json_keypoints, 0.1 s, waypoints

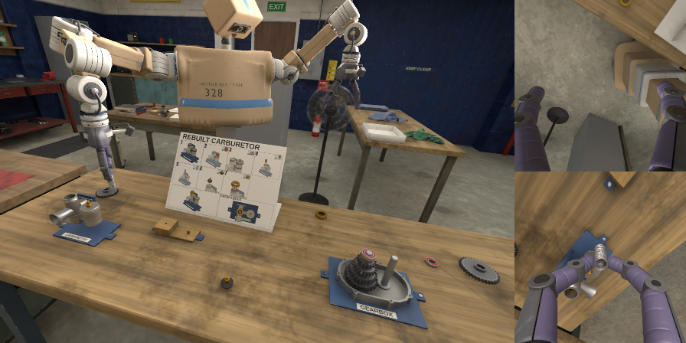R 418 -405 215, 0 1 -100, 99 16 0, 11, tips 0 -13 146, 0 14 146. L 326 390 393, 0 0 -100, 0 -100 0, 126, tips 0 75 146, 0 -74 147. Base. Camera 1113 -171 544, -86 26 -44, 27 96 5
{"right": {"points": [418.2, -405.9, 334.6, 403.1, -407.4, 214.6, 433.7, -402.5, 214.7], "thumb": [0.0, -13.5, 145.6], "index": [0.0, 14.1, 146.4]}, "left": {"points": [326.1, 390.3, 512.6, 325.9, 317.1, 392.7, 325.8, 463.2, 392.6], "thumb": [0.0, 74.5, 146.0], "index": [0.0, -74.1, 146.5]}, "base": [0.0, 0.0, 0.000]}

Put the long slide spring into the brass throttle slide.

{"right": {"points": [403.0, -455.6, 343.3, 393.4, -456.0, 223.3, 413.2, -453.1, 223.4], "thumb": [0.0, -4.2, 141.7], "index": [0.0, -1.8, 140.2]}, "left": {"points": [326.0, 390.5, 512.6, 325.9, 317.5, 392.6, 325.7, 463.6, 392.6]}, "base": [0.5, 0.7, 0.000]}
